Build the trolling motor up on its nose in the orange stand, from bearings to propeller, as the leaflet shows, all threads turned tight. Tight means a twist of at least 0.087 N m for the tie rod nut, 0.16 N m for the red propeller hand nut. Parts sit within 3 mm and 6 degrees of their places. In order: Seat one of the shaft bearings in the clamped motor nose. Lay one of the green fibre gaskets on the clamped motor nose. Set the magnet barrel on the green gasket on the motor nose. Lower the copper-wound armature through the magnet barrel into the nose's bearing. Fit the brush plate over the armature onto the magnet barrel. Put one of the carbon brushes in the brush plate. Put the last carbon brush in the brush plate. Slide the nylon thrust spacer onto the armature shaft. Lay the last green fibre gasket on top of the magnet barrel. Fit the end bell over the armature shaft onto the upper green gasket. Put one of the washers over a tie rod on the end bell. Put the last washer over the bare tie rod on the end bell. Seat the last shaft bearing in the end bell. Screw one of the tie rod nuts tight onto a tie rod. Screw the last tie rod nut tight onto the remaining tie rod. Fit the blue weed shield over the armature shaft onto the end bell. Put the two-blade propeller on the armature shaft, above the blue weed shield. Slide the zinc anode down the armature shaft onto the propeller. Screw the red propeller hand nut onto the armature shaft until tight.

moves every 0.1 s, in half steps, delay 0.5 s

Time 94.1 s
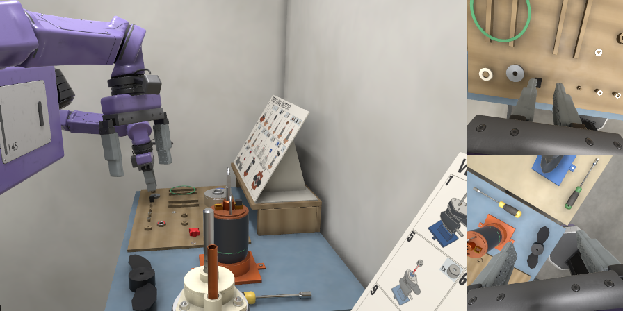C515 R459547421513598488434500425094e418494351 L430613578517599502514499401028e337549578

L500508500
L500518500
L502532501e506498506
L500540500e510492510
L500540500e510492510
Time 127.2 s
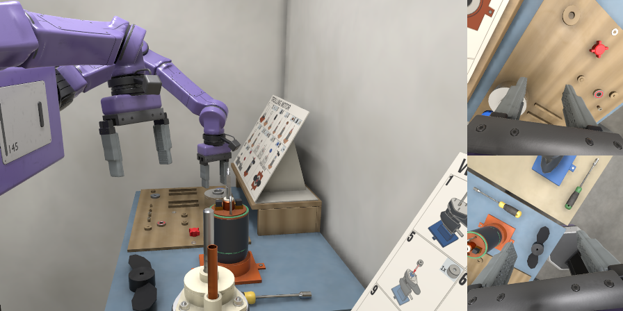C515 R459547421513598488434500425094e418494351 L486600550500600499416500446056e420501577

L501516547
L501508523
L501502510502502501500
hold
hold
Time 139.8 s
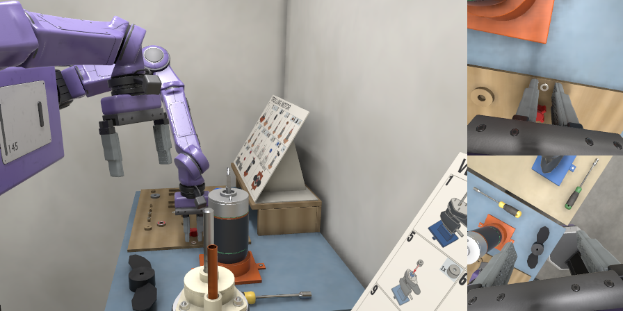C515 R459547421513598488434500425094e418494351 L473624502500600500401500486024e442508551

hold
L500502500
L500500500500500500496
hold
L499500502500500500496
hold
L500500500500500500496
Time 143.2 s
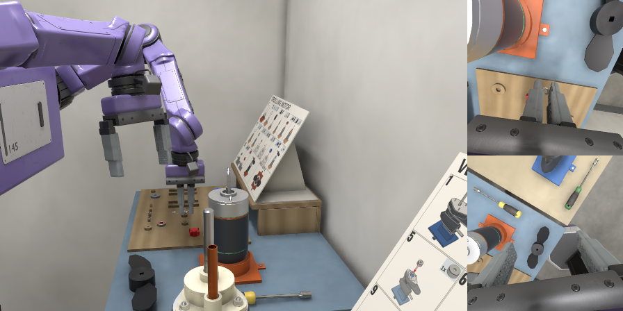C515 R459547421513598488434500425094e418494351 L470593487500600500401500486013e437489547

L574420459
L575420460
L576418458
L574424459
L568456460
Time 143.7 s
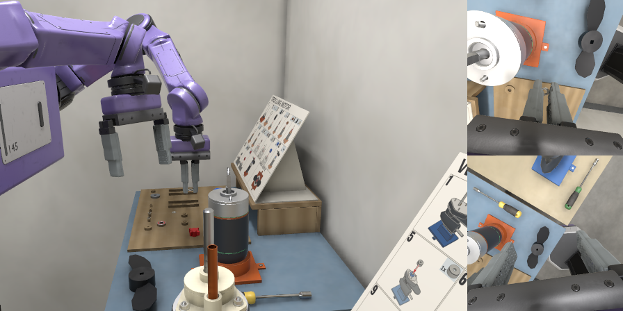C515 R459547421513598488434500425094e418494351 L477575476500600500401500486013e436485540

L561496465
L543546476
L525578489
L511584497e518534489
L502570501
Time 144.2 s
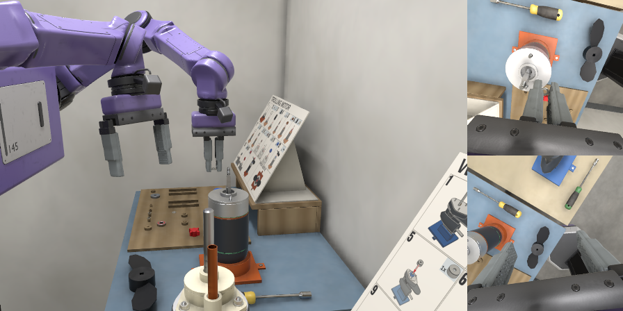C515 R459547421513598488434500425094e418494351 L491560468500600500401500485013e439485528

L499544502
L499526502
hold
hold
hold
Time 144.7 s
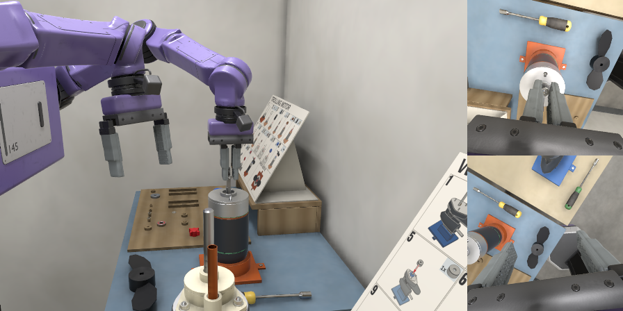C515 R459547421513598488434500425094e418494351 L498567464500600500401500486013e442491523

hold
L499504493
L501506487
L500512484
L500514488
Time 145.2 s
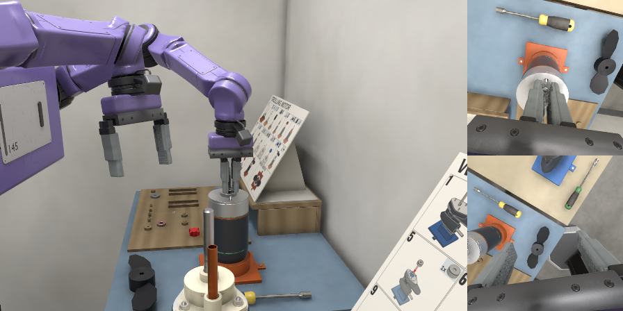C515 R459547421513598488434500425094e418494351 L498573465500600500401500486013e443493523

L501516494
L501516498
L500518500
L500516500
L500512500
L500506500
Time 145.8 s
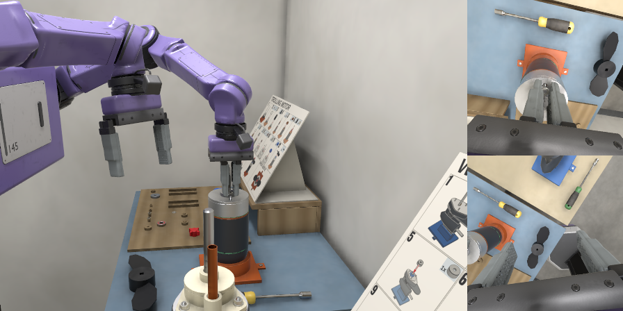C515 R459547421513598488434500425094e418494351 L498575463500600500401500486013e444495521

hold
hold
L500502500502500501510
L500502500502500501508
hold
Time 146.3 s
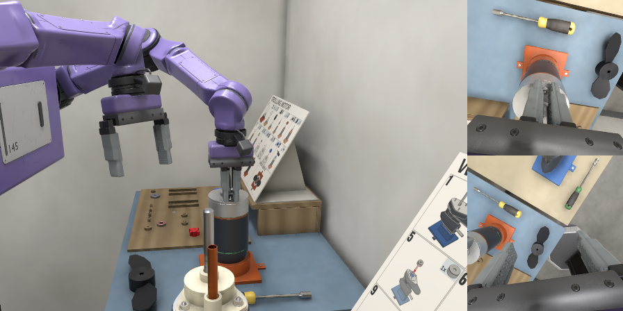C515 R459547421513598488434500425094e418494351 L498578462500600500401500486013e444496521

hold
L500492500
L500478500
L500448500
L500414500
L495390509
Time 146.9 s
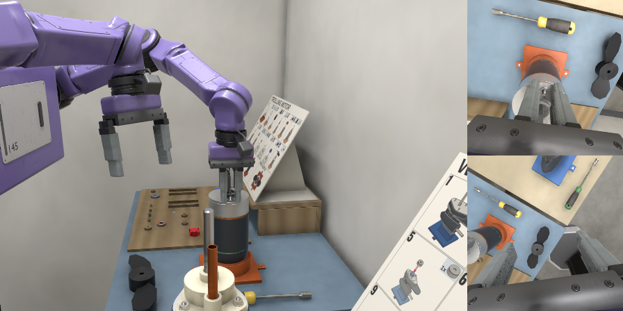C515 R459547421513598488434500425094e418494351 L498578462500600501401500486021e444496520

L487378523
L474400550
L458442582
L445482609499500502503e456456611
L436510625
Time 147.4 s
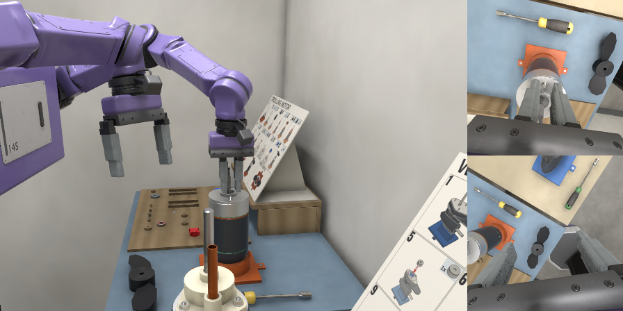C515 R459547421513598488434500425094e418494351 L499570462500600501401500486021e443494521

L434520630
L433526632
L431526631
L431528631
L431526631
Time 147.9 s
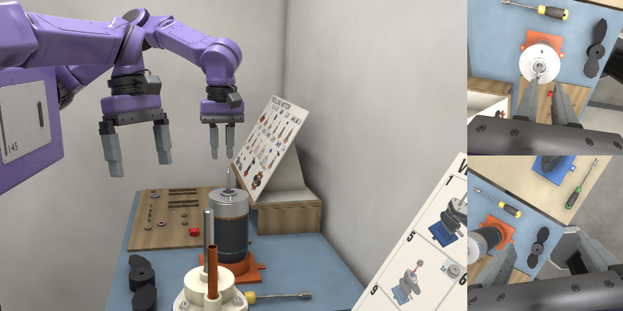C515 R459547421513598488434500425094e418494351 L491556478500600500401500486024e435482537

L433528632
L435534628
L436548622e417534591
L440570611
L446592596
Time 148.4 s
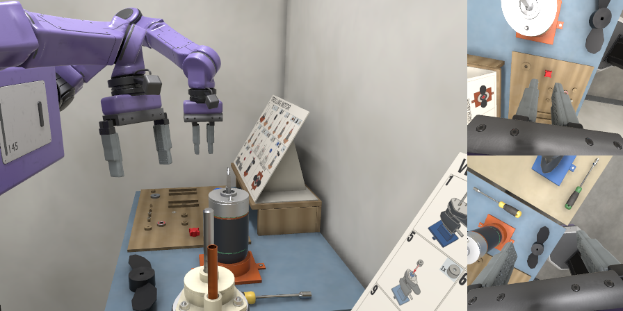C515 R459547421513598488434500425094e418494351 L478561503500600500401500486024e422481561

L455610585
L459620578
L460624574
L459622573
L460622574
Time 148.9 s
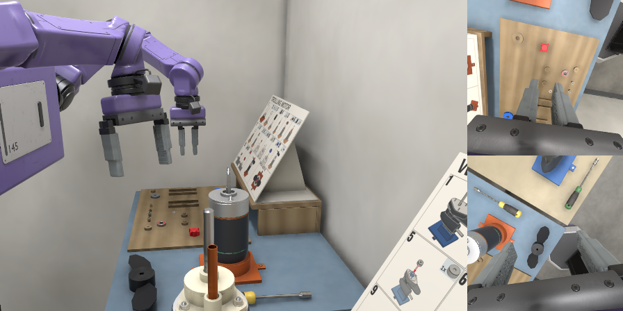C515 R459547421513598488434500425094e418494351 L467571527500600500401500485024e407488579

L461622572
L461622572
L462618571
L466604564
L472580549
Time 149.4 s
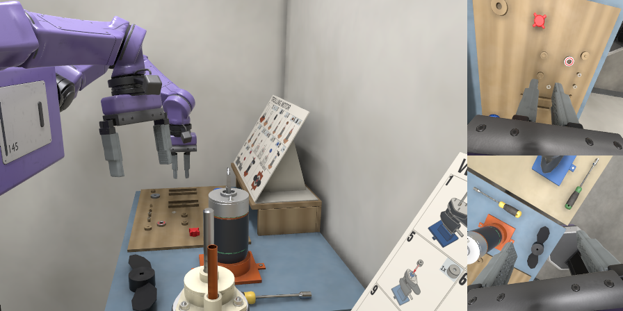C515 R459547421513598488434500425094e418494351 L459594542499600500401499486024e401500588

L482552531
L490530517
hold
L498506503
hold
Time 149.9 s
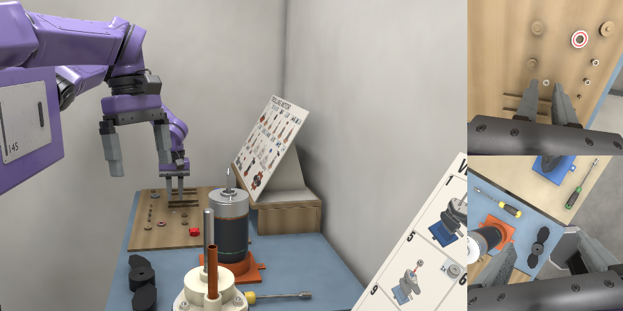C515 R459547421513598488434500425094e418494351 L453616555499600500401499486024e397511592

hold
hold
L500512500
L501524498
L500534500498500499500
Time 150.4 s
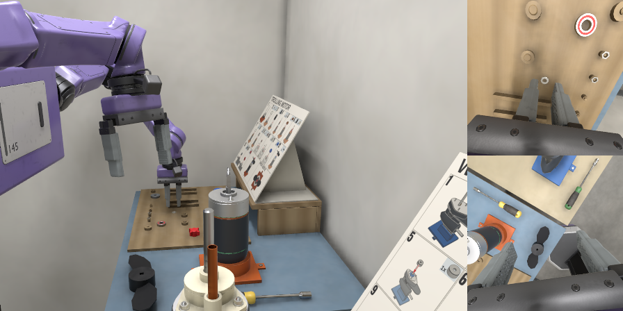C515 R459547421513598488434500425094e418494351 L451620557500600500401500486024e396513592

L503536499
L500528500
hold
L500506500
hold
hold
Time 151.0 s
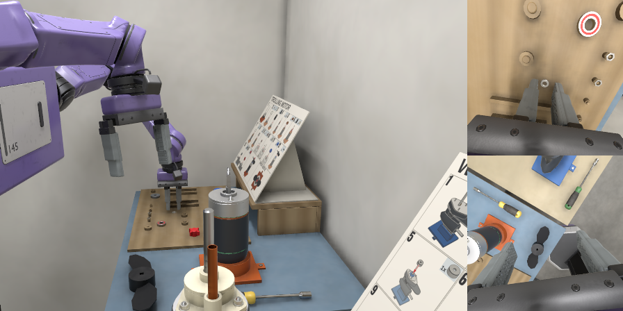C515 R459547421513598488434500425094e418494351 L451624557500600500401500486024e398514592

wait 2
L500500500500500500496
hold
L500500500500500500496
hold
L500500500500500500496
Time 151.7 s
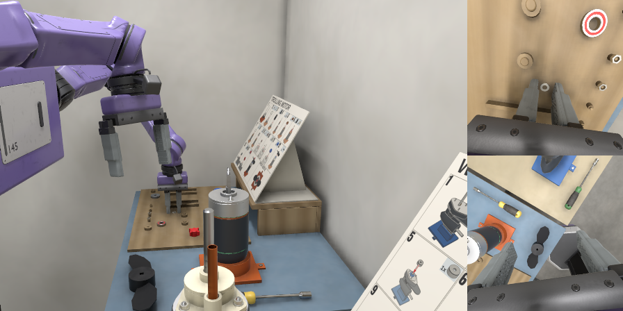C515 R459547421513598488434500425094e418494351 L451626557500600500401500485024e400515591

hold
L500500500500500500497
hold
L500500500500500500497
L500500500500500500497
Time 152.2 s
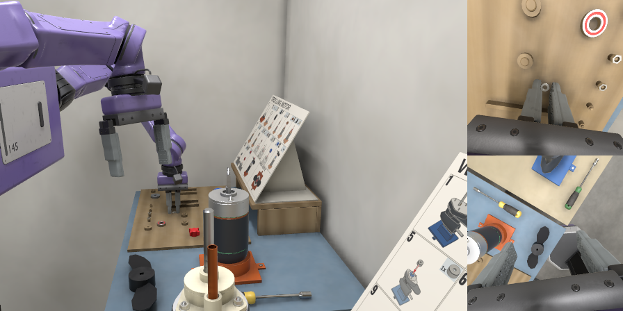C515 R459547421513598488434500425094e418494351 L451626557500600500401500485013e400515591

L500500500500500500497
L500500500500500500497
L500500500500500500497
L500500500500500500497
L500500500500500500497
L500498500500500500497
L502486497500500500497
L507470488
L521450466
L535434442
L548424419
L555418407
L558416402
L559416400
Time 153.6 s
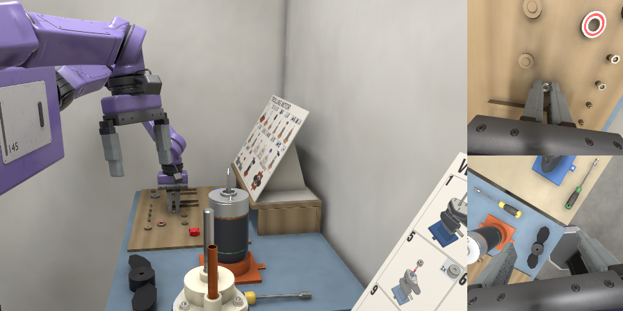C515 R459547421513598488434500425094e418494351 L452624557500600500401500485013e399514591

L559414400
L557416399
L560414398
L559416400
L559414400
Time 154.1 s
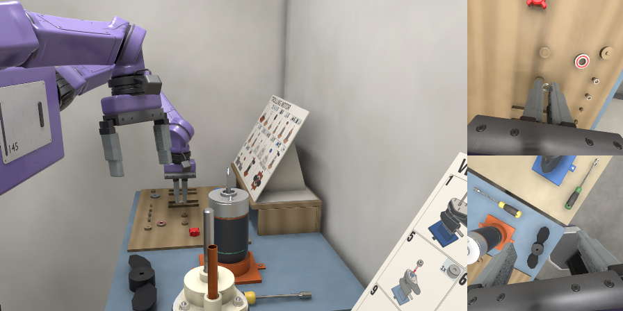C515 R459547421513598488434500425094e418494351 L460610543500600501401500485013e408506586

L559414400
L559414400
L559416400
L560418398
L560422398
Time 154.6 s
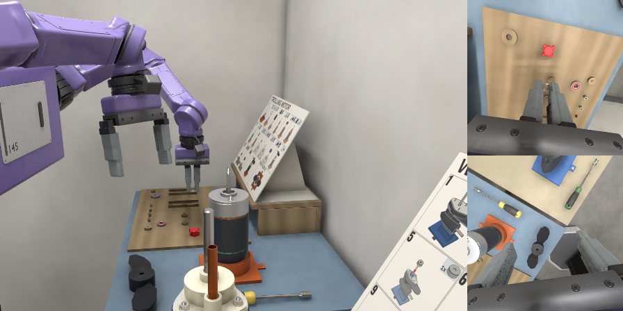C515 R459547421513598488434500425094e418494351 L473592521500600501401500485013e423495572

L560448394
L558478397
L548506415
L537518438
L522518464
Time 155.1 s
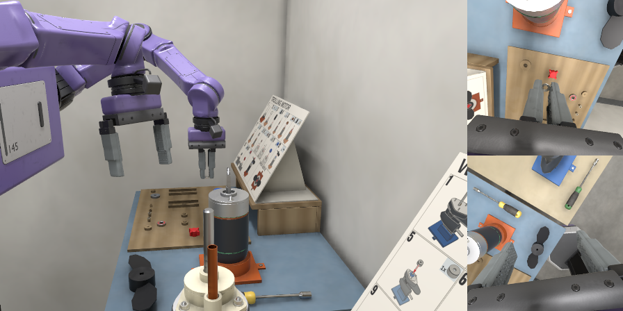C515 R459547421513598488434500425094e418494351 L484577504500600500401500485013e430490560

hold
hold
L501502498
hold
hold
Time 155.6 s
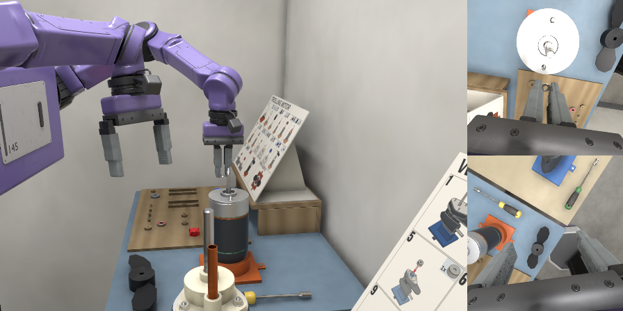C515 R459547421513598488434500425094e418494351 L494572485499600500401499486013e439491543

hold
hold
L500504496
L501508489500502500500
L502512488
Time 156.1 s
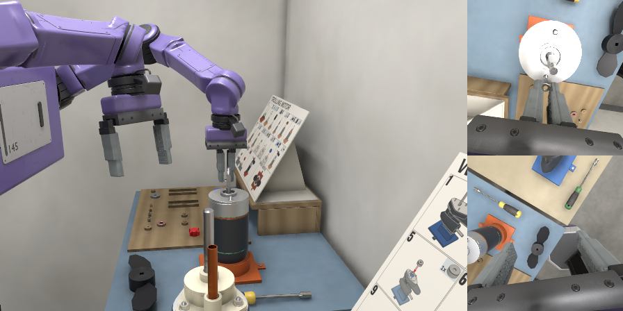C515 R459547421513598488434500425094e418494351 L495573483500600500401500486013e440492541

L503516490
L503518495
L501518498
L500516500
L500516500
hold
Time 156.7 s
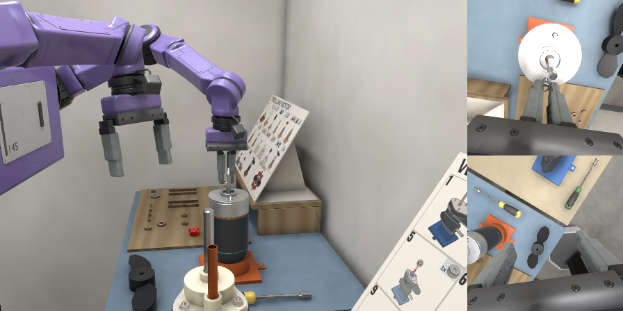C515 R459547421513598488434500425094e418494351 L496574482500600500401500486013e441493540

hold
hold
L499502502501500498497
hold
hold
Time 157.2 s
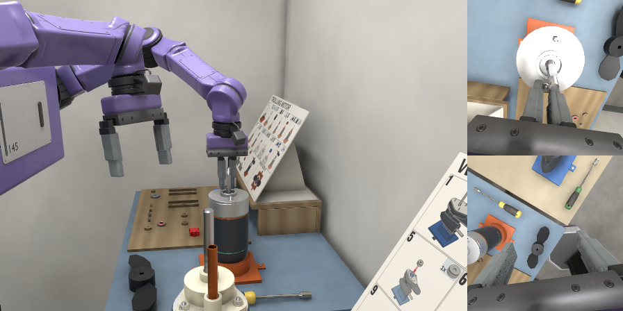C515 R459547421513598488434500425094e418494351 L496578481500600500401500486013e442495539

L500502500500500500500
hold
L500502500500500500497
hold
hold
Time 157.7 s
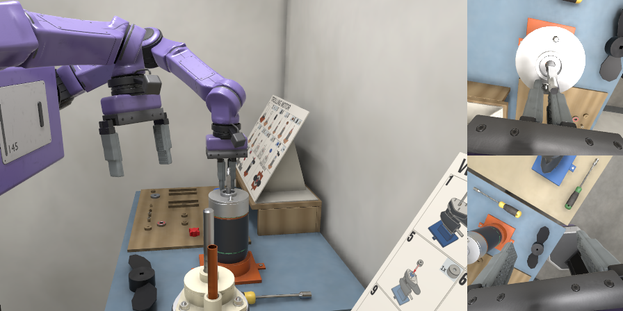C515 R459547421513598488434500425094e418494351 L496578481501600500401501486013e442495539

L500502500500500500510
L500502500500500500508
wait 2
L499494502
L499480502
L487464515500502500500
L465450533500506500500
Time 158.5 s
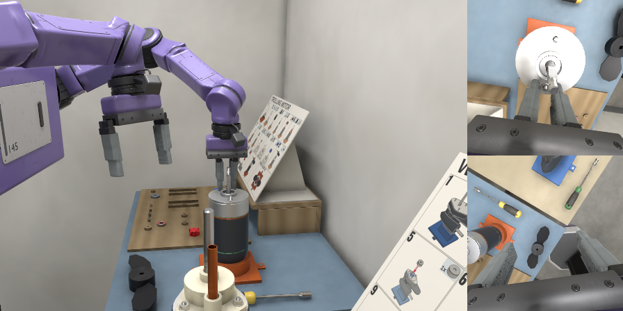C515 R459547421513598488434500425094e418494351 L496578481500600500401500486020e442495539

L443464557500512500500
L426498573500514500500
L418536580499516502500e457492584
L418564580501516503500
L419578578501516503521
L420584577502516501500
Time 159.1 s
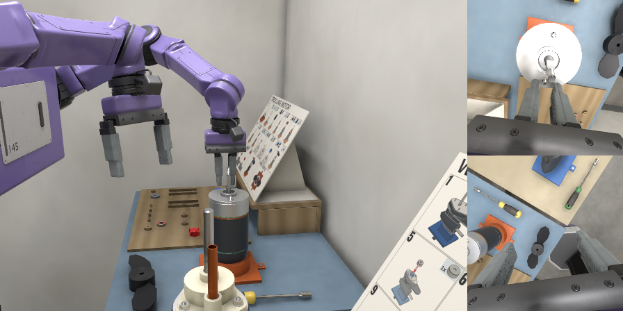C515 R460547421513598488434500425094e418494351 L494574483501600500401501487021e440492541

L420586577500514500500
L419586578499514502500
L420586577499516502500
L420584577499516502500
L421584575502516501500
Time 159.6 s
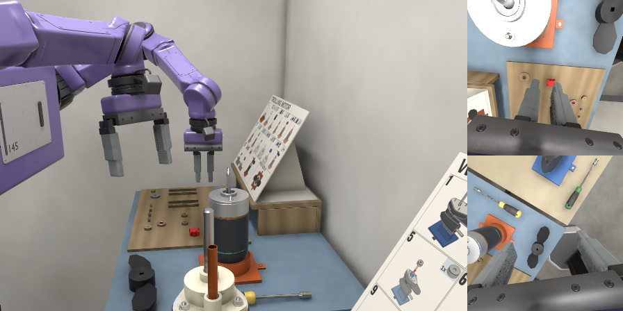C515 R459547421513598488434500425094e418494351 L478581499501600500400501499042e430491560

L420584577502516501500
L421584575502514501500
L424582574500514500500
L432570563500512500500
L447554548500510500500
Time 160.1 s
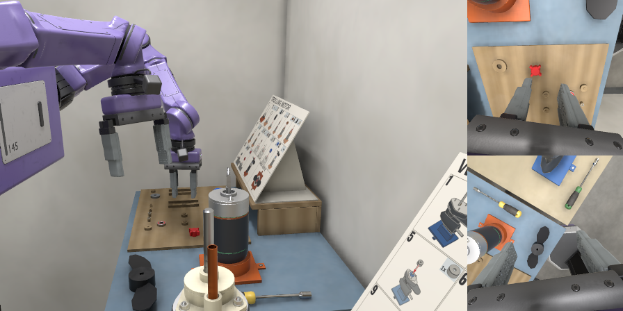C515 R459547421513598488434500425094e418494351 L465596513500600500400500508042e424496571

L466534531
L481520517
L491510508
hold
hold
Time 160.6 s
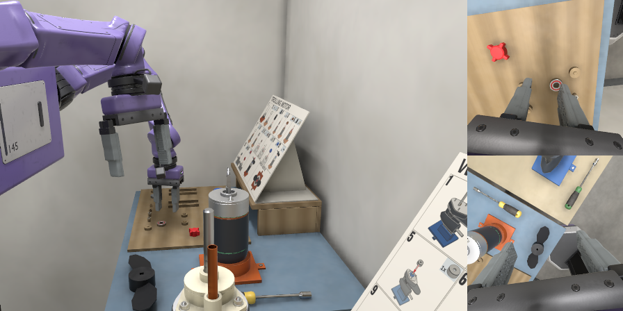C515 R459547421513598488434500425094e418494351 L450613528500600500402500518042e415503581

hold
hold
L500514500500502500500
L500528500
L500540500
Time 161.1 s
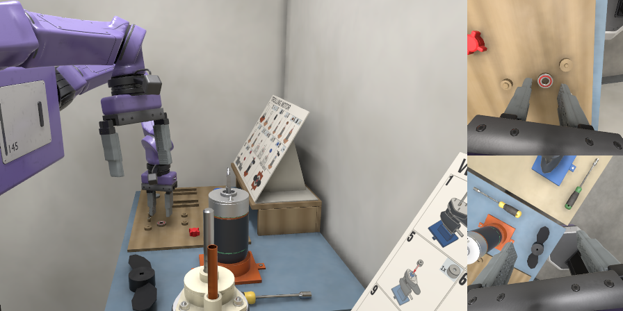C515 R459547421513598488434500425094e418494351 L445617532500600500402500520042e412505584

L500544500
L500532500
hold
L500506500500500500500
L500502500500500500492
hold
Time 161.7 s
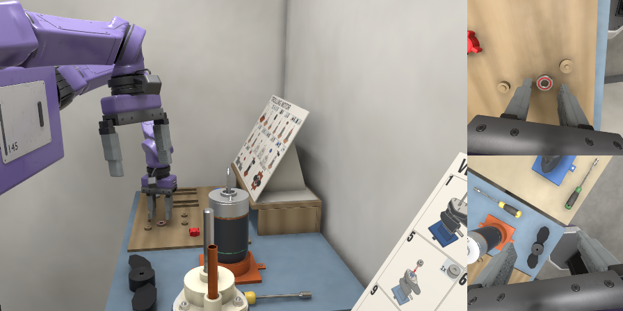C515 R459547421513598488434500425094e418494351 L445621532500600500402500521042e414507583

hold
hold
hold
hold
L500500500500500500492
hold
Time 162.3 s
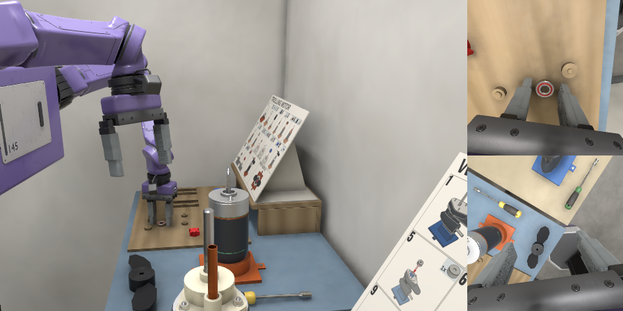C515 R459547421513598488434500425094e418494351 L445625532500600500402500521042e417509582

L500500500500500500492
hold
L500498500500500500492
hold
hold
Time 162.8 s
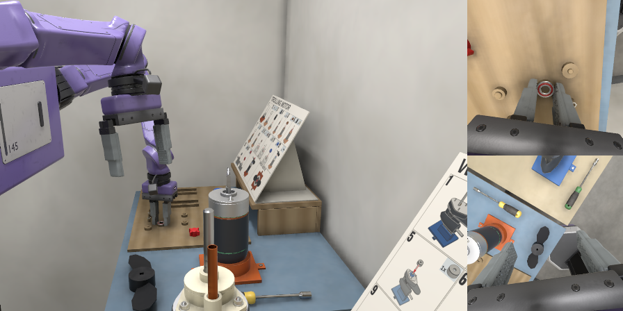C515 R459547421513598488434500425094e418494351 L445625532500600500402500521027e417509582

hold
L502486497500498500500
L508468491500494500500
L522442473500484500500
L540420454500474500500
L551406437500464500500
L559398428500460500500
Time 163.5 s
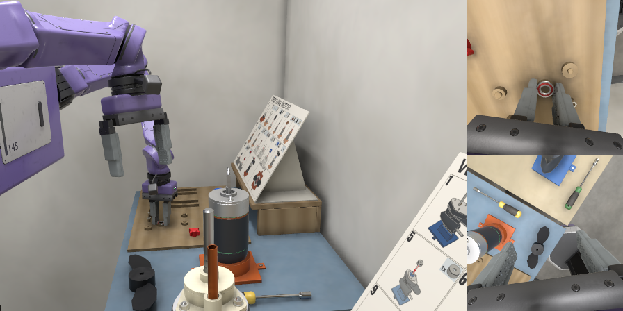C515 R459547421513598488434500425094e418494351 L445624532500600500402500521026e417508582

L563394425500458500500
L564394423499456502500
L564394423500456500500
L562394422500456500500
L562394422500456500500
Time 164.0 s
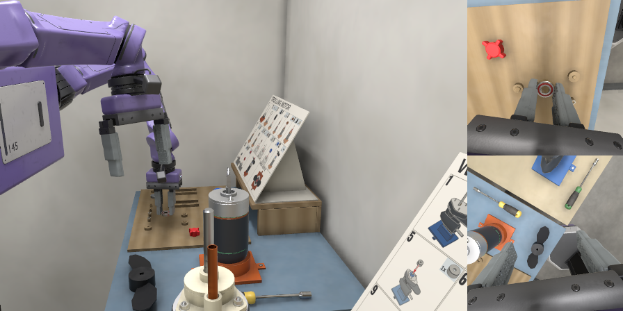C515 R459547421513598488434500425094e418494351 L451612525500600500400500507026e417504580

L563392421500456500500
L565392422498456499500
L565392422498458499500
L564394423498458499500
L562394422500456500500
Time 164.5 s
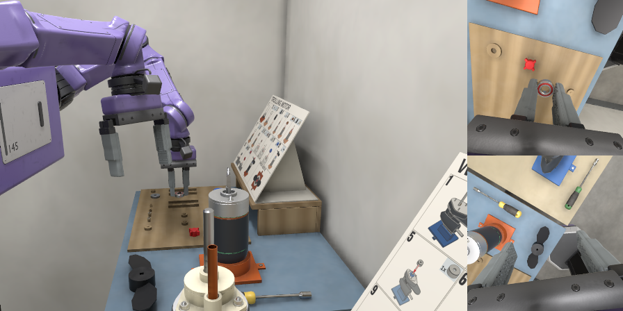C515 R459547421513598488434500425094e418494351 L464591511500600501403500477026e423495572

L562394422500456500500
L565398422500456500500
L567426418500456500500
L568458417500456500500
L558492429500464500500
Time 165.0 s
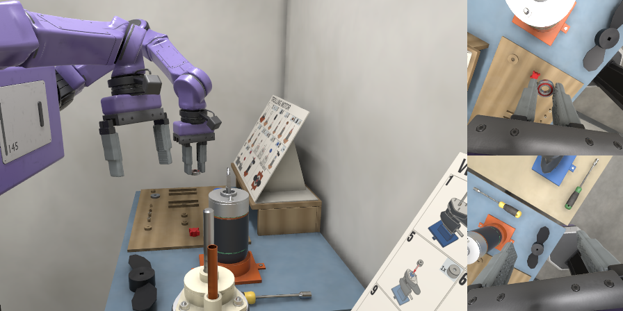C515 R459547421513598488434500425094e418494351 L478568494500600500415500447026e430486557

L544510447499474497500
L527516469499484497500
L512512486
L505506496
hold
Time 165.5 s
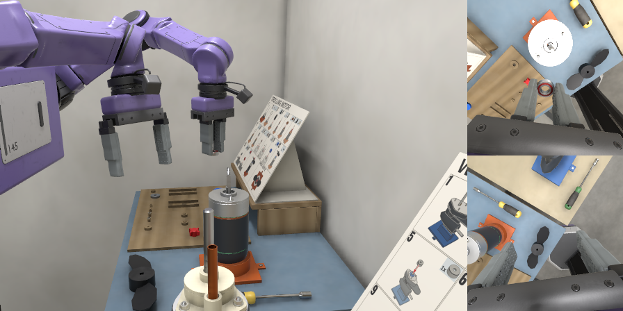C515 R459547421513598488434500425094e418494351 L489555480499600501433500426026e434483543

hold
hold
hold
hold
L509504496
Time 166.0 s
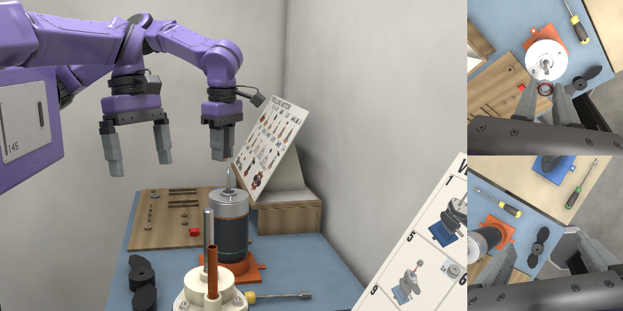C515 R459547421513598488434500425094e418494351 L494557474500600500440500420026e438486535

L518510489
L520516486499500502500
L519522487
L511526492
L505532496
L503536499
L500540500
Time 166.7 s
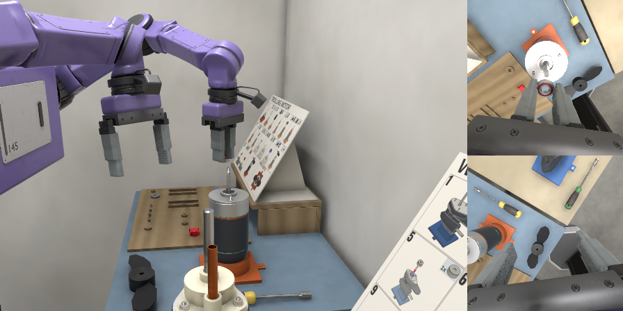C515 R459547421513598488434500425094e418494351 L495558473499600501440500420026e439487533

L500548500
L500552500
L499554502
L499548502
L500538500
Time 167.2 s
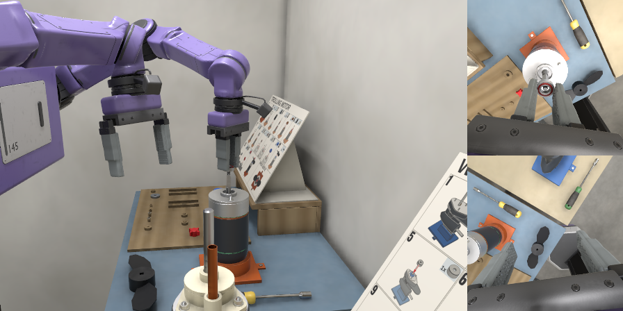C515 R459547421513598488434500425094e418494351 L497564472499600500440499420026e441491531

L500528500
L500516500
hold
hold
hold
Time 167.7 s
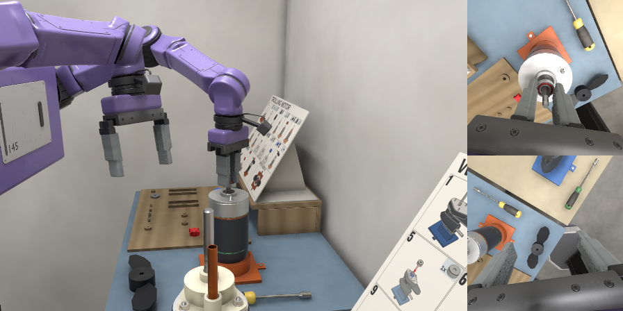C515 R459547421513598488434500425094e418494351 L497573472499600500440499420026e443495532

L498500499500498500510
hold
hold
L500500500
L500498500
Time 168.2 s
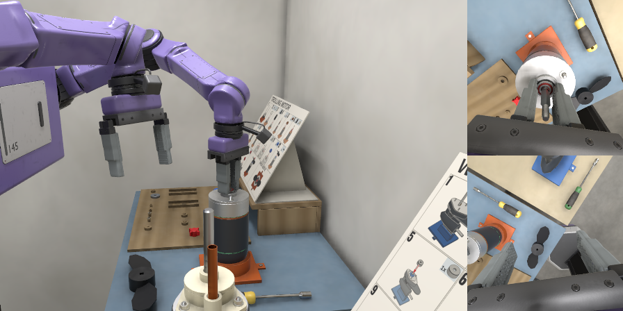C515 R459547421513598488434500425094e418494351 L497576472499600500440499420026e444496531

L500486500
L500466500
L500436500
L500414500e481458496
L500412500
L499428502
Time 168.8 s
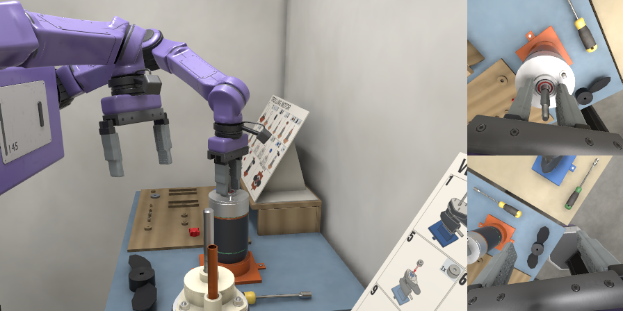C515 R459547421513598488434500425094e418494351 L497576472499600500440499420036e444496531

L500456500
L500478500
hold
hold
hold
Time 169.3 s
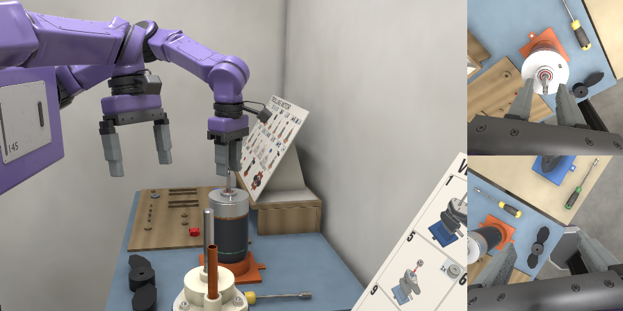C515 R459547421513598488434500425094e418494351 L497563472499600500440500420036e441490531

L490492510502498501500
L476484526500494500500
L453480551500484500500
L432486572500476500500
L420516586500470500500
L415548590500468500492
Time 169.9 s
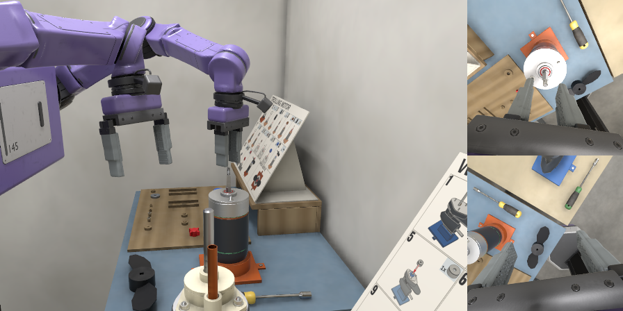C515 R459547421513598488434500425094e418494351 L497559472499600500440499420036e440488531

L415576590500468500500
L417588586500470500500
L415594585501470503494
L416594584501470503500
L416594584501468503500
